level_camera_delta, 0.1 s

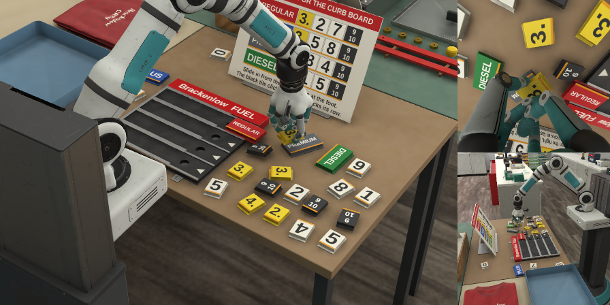R 161 1210 1568, 4 100 4, -40 -2 92, 42, tips 0 -26 147, -20 7 93, 16 26 148, -16 26 147, 13 4 121. Base. Camera 1280, 0 63 78, 100 0 0

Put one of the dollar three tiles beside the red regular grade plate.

R476505512499466498485t500525485i500500500m495481492r505482492l502500498
